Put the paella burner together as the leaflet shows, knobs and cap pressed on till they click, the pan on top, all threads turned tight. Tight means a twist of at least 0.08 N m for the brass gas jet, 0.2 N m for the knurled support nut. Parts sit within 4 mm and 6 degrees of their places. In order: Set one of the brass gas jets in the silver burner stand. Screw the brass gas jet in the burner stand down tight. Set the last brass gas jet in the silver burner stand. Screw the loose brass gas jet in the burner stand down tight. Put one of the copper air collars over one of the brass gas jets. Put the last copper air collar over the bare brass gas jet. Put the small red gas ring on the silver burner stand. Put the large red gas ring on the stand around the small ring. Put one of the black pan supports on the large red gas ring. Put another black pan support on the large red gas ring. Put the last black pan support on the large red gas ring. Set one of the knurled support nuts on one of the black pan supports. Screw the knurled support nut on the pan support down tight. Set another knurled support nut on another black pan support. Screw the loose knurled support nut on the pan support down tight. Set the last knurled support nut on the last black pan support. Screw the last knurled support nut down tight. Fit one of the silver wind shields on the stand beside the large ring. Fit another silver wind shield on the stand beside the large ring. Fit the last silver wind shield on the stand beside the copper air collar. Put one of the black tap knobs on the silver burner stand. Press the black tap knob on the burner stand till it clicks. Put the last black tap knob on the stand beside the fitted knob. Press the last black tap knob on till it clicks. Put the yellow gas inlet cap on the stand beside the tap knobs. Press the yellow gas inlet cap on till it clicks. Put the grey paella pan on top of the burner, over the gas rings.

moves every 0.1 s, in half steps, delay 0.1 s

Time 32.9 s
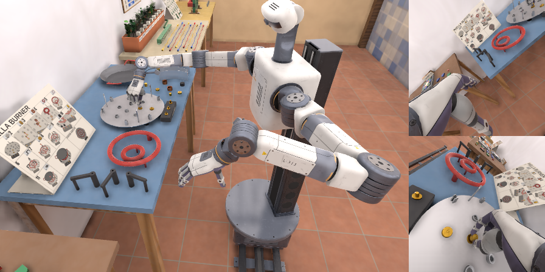C539 R408689559500600500465500406000t508536624i522557625m506545569r490541562l478540556e492640600 L498647383500600500598500481096t515512623i521394624m504394625r487393622l472396602e600617360

Rt510511496i496491497
Rt509512496
Rt508512496
Rt504500499i499501500
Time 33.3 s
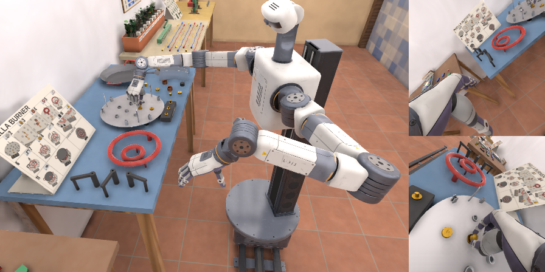C539 R408689559500600500465500406003t514534625i516559626m506545569r490541562l478540556e492640599 L498647383500600500598500481096t515512623i521394624m504394625r487393622l472396602e600617360

Rt502497500i499504500
Rt501496500i499505500
Rt497498500i502504500
Rt492500500i507501500
